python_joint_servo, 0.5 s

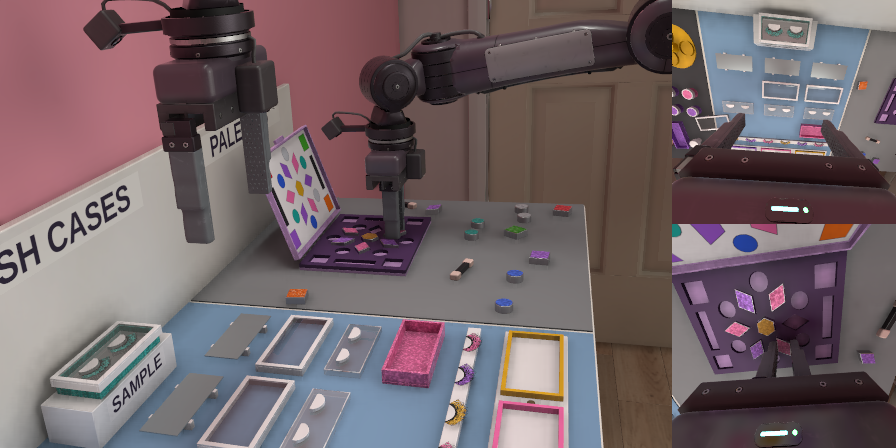R joints -1 4 5 85 -36 -84 33, 432 -233 22, 0 0 -100, -3 -100 0, 18. L joints 93 43 -112 100 -70 -1 146, 470 201 208, 0 0 -100, 0 -100 0, 110. Torso joints 885. Base. Camera 212 715 391, 29 -89 -35, -96 -29 -7
right.servo_j([-0.017, 0.062, 0.086, 1.490, -0.629, -1.459, 0.568])
right.gripper.move(0.018)
left.servo_j([1.627, 0.745, -1.956, 1.740, -1.220, -0.017, 2.555])
left.gripper.move(0.110)
torso.move(0.885)
base.move(0.000, 0.000, 0.000)

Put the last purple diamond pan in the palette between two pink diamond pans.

right.servo_j([-0.020, 0.051, 0.098, 1.510, -0.636, -1.476, 0.565])
right.gripper.move(0.033)
left.servo_j([1.627, 0.746, -1.956, 1.742, -1.220, -0.018, 2.555])
